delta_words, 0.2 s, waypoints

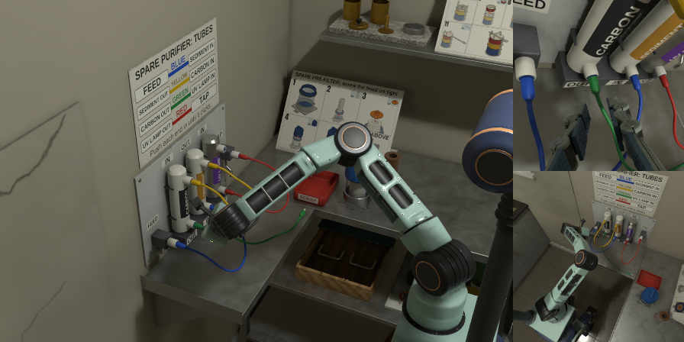R -126 1052 1334, -25 64 72, 39 -62 68, 27. Base. Camera 1189, 0 54 84, 100 0 0

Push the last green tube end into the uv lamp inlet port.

R right 43 near 24 tipnear 3 cw 5 tipleft 2 B500500500
